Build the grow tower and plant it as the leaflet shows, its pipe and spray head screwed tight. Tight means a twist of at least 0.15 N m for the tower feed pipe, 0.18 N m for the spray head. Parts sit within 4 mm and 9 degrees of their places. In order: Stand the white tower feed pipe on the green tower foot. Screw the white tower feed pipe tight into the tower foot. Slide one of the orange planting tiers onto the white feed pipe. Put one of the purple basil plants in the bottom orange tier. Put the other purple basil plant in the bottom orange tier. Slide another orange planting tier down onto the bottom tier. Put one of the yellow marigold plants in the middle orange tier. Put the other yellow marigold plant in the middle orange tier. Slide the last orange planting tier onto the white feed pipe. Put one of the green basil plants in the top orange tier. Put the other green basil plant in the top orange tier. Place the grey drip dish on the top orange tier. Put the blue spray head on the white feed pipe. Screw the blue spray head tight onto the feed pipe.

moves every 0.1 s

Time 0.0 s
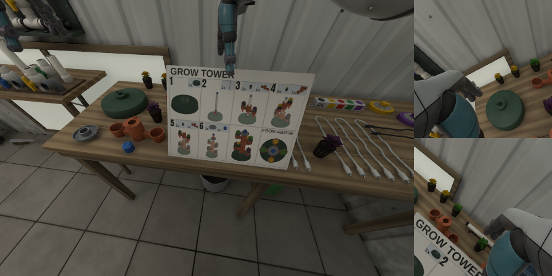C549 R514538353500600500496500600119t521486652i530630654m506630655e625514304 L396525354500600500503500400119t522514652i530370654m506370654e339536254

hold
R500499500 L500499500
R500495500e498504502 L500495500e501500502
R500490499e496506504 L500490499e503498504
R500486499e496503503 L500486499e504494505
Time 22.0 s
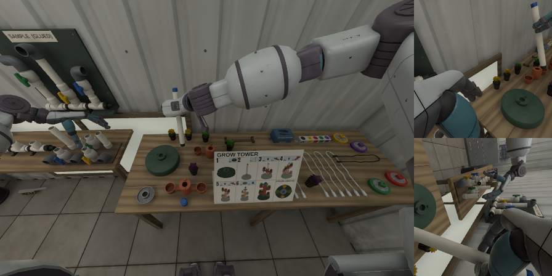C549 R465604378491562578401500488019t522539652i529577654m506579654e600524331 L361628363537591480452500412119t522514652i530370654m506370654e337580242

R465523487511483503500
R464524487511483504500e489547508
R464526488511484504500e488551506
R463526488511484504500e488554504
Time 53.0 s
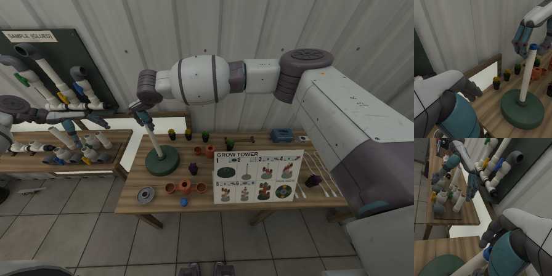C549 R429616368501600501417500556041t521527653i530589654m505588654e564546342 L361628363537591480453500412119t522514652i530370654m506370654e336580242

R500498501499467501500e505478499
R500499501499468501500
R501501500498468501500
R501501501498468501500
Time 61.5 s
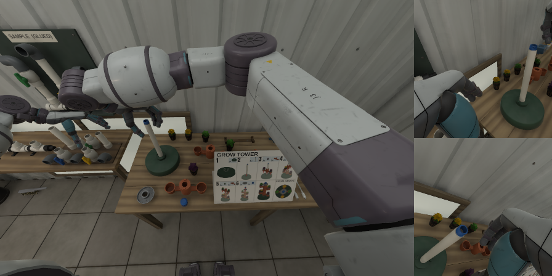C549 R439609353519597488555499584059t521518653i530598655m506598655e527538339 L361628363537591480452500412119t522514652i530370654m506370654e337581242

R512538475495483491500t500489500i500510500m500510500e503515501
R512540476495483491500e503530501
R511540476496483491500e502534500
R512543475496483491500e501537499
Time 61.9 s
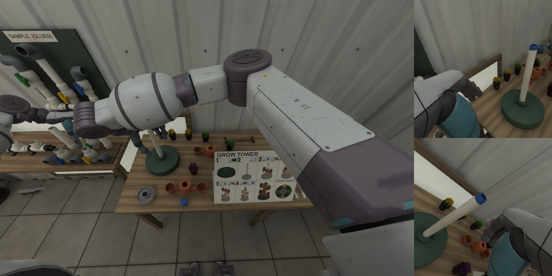C549 R445624343534593488533500594079t521508653i530608655m506608654e528548339 L361628363537591480453500412119t522514652i530370654m506370654e337580242

R512541475497483490500e499532498
R512541475498483490500e498530496
R511542475499483490500e496527496
R511541474499483490500e495524495
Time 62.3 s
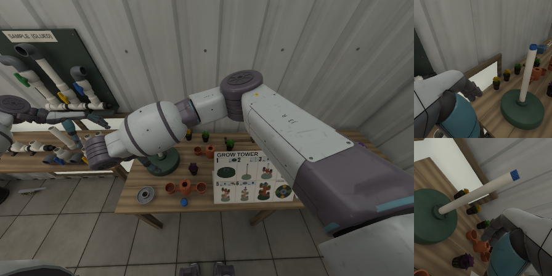C549 R450640333549587496509499600080t521508653i530608655m506608654e527560338 L361628363537591480452500412119t522514652i530370654m506370654e337580242

R513541472499483490500e494524494
R514538470500483491500e493522494
R515537469501483491500e491519494
R516536467501484491500
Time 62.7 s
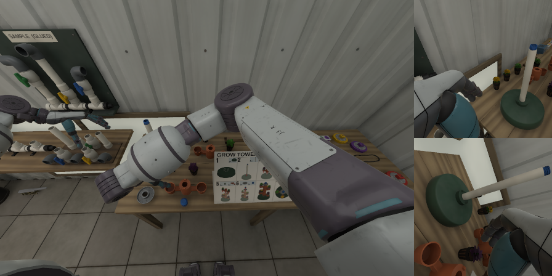C549 R456656322560580509486500599080t521508653i530608655m506608654e524568336 L361629363537591480452500412119t522514652i530370654m506370654e337581242

R516532468502486492500
R513525474501491495500e489510494
R509517483500496498500e492507496
R504507492500499499500
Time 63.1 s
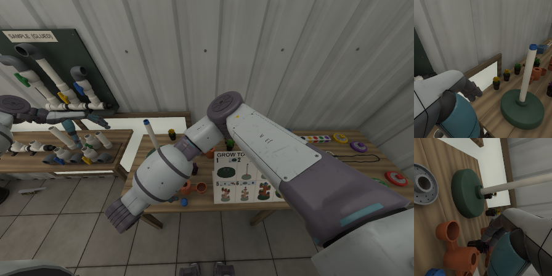C549 R461666312564575519472500596080t521508653i530608655m506608654e519573333 L361628363537591480452500412119t522514652i530370654m506370654e337580242

R502503497
hold
hold
hold
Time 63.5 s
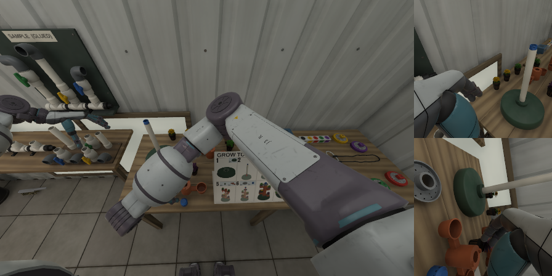C549 R462667311564574519471500596080t521508653i530608655m506608654e519573333 L361628363537591480452500412119t522514652i530370654m506370654e337580242

R500504504e505504500
R501509509e510510500
R503517516e518521499
R505524520e526531498
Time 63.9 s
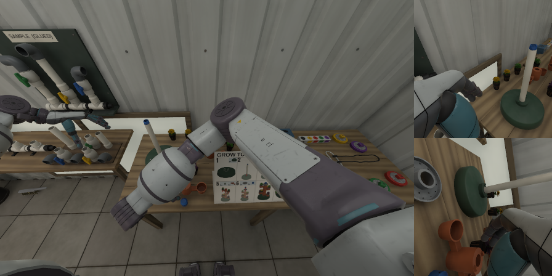C549 R462671315564574519472500596080t521508653i530608655m506608654e522578333 L361629363537591480452500412119t522514652i530370654m506370654e337580242

R512528520500500501500e533538495
R517527515500500501500t500502500m500498500e537539493
R518523510t500506500i500496500m500495500e534535492
R515518506t500509500i500493500m500492500e527528492
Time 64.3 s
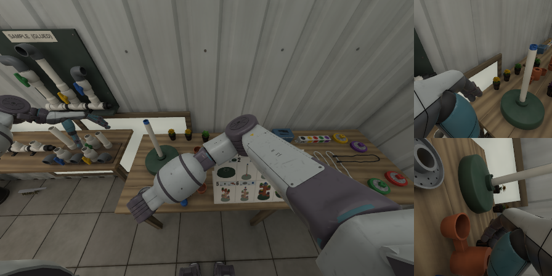C549 R468681321564575518472501596073t521511653i530606655m506605655e535592330 L361628363537591480453500412119t522514652i530370654m506370654e336580242

R510512503t500511500i500490500m500490500e517517495
R505506501t500510500i500489500m500489500
R501502500t500509500i500489500m500490500
Rt500497500i500495500m500499500
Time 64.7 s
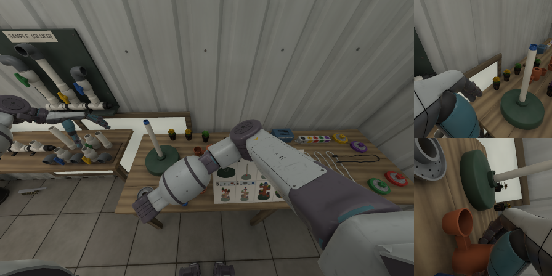C549 R470684321564575519472500596054t521520654i530594655m506594655e540597329 L361628363537591480452500412119t522514652i530370654m506370654e337580242

Rt500503499i500497499m500499499
Rt501515497i499493498m500497498
Rt502526495i499487497m500493498
R500500500t502525495i499485497m500492498
Rt502526495i500482497m500490498
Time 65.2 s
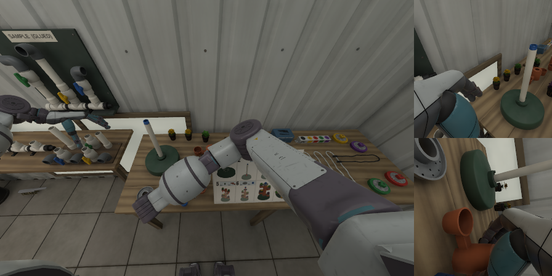C549 R470684321564575519472500596052t521522653i530594654m505594654e540597329 L361628363537591480452500412119t522514652i530370654m506370654e337580242

R500498500
R500493500
R500486500e499489505
R500477500e494475510
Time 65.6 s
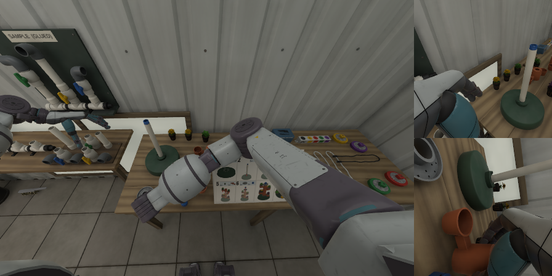C549 R470680321563575519472500596052t522521653i530594654m505593654e540595330 L361628363537591480452500412119t522514652i530370654m506370654e337580242

R499471500e490466513
R499474500e491469511
R499483499e494480507
R500492500e497490504
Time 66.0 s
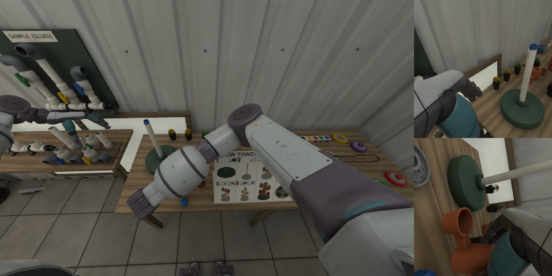C549 R470672321563575519471500596052t522521653i530593654m505593654e537584334 L361629363537591480452500412119t522514652i530370654m506370654e337581242

hold
hold
hold
R500499500
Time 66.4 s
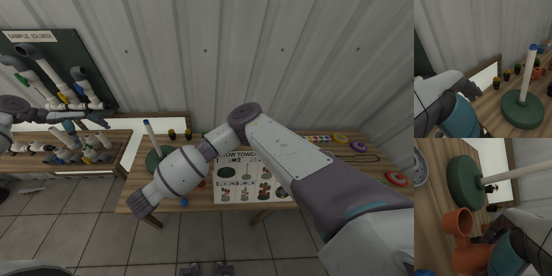C549 R470671321564575519472500596052t522521653i530593654m505593654e536583334 L361628363537591480452500412119t522514652i530370654m506370654e337580242

R499496501
R498490502e498490503
R496479505500501500500e494477506
R493465507e490463509
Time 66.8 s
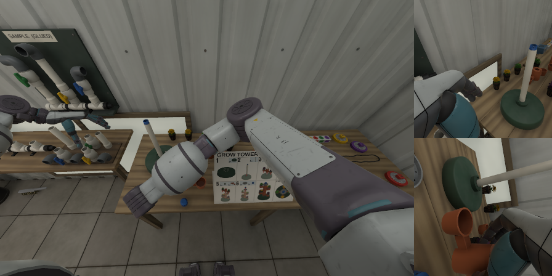C549 R469666323564575518472500596052t522521653i530593654m505593654e535579335 L361628363537591480452500412119t522514652i530370654m506370654e336580242

R491454510500502500500e489454510
R490448510500503500500e489449509
R490447511500504500500e490448507
R489445512500504499500e491449505
